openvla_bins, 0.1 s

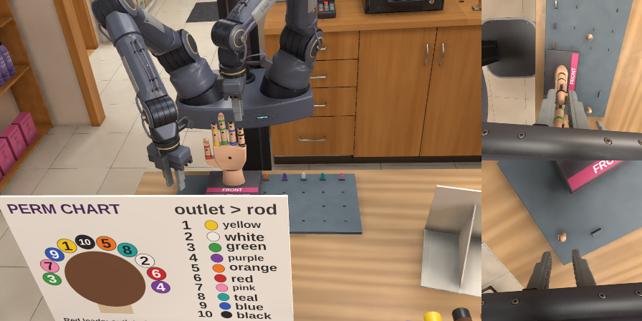R -177 62 1354, 9 81 58, 86 24 -46, 29. L -6 -125 1343, 10 81 58, -11 59 -80, 16. Camera 1737, -9 -81 -58

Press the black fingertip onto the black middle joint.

129 136 135 128 128 128 66 128 128 128 128 128 128 0
